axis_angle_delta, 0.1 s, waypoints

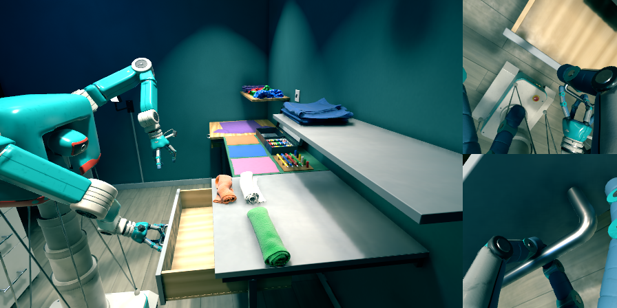R 392 -6 652, 87 13 -48, -47 -7 -88, 0, tips 0 -5 121, 76 0 122, 0 2 120, -82 0 118. L 394 221 901, 26 -1 -96, 96 -13 26, 47, tips 0 30 123, 93 0 111, 0 -30 123, -96 0 108. Base. Camera 641 -845 1298, 5 94 -33, 100 -6 -3

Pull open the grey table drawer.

right position: -1.3 0.3 0.2; rotation: 0.94 0.34 0.06 0.4; thumb: 0.0 2.3 -2.0; middle: 0.0 -3.0 -3.1; ring: 0.5 0.0 0.3
left position: -0.1 0.1 0.1; rotation: -0.14 -0.99 0.02 0.1; gripper: 4.7; thumb: 0.0 0.1 0.0; index: 0.2 0.0 -0.2; middle: 0.0 -0.1 0.0; ring: 0.0 0.0 0.0
base: 0.0 0.0 0.0
